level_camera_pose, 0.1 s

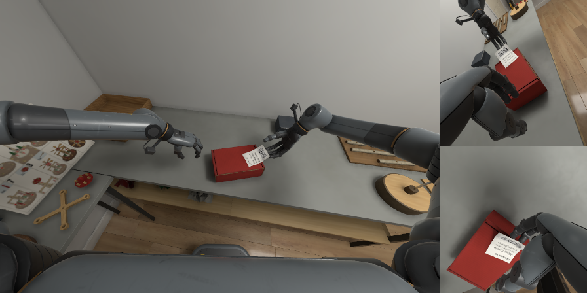R 219 527 424, -92 36 -16, 36 93 4, 76, tips 16 1 124, 28 92 125, 6 94 125, -17 93 121. L -128 504 355, -1 100 1, -98 0 -21, 43, tips 17 -17 124, 26 -76 125, 6 -77 125, -15 -77 121. Base. Head 1 52. Camera 1466, 0 78 62, 100 0 0
R555632356408536484536593504076t500500500i500500500m500500500r500500500 L468626339499600501402500479043t500500500i500500500m500500500r500500500 B500500500 E500500

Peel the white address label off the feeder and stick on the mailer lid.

R555632356408536484536593504075t500499500m500498500r500501500 L468626339499600500402499479052t500507500i501494500m500494500r499494500
